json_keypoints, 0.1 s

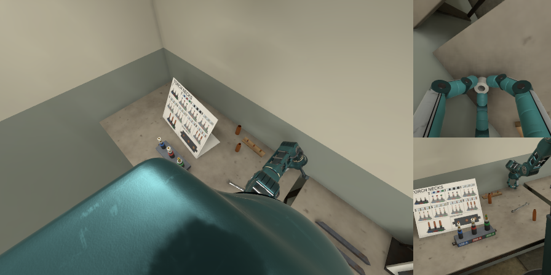R 624 -17 17, 15 1 -99, -57 82 -8, 18, tips 0 -17 152, 15 8 152, -16 9 152. Base. Camera 74 52 817, 34 40 -85, 76 -65 0
{"arm": {"points": [606.5, -17.5, 135.8, 634.9, -32.4, 18.6, 613.1, -0.9, 15.6], "thumb": [0.0, -16.9, 152.1], "index": [14.5, 8.4, 151.6], "middle": [-16.3, 9.4, 152.4]}, "base": [0.0, 0.0, 0.000]}

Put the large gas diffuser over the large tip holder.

{"arm": {"points": [605.0, -16.4, 144.7, 629.3, -24.9, 26.9, 615.7, -5.7, 25.1], "thumb": [0.0, -10.6, 149.2], "index": [8.5, 4.4, 148.6], "middle": [-8.1, 4.9, 148.4]}, "base": [-0.1, 0.0, 0.000]}
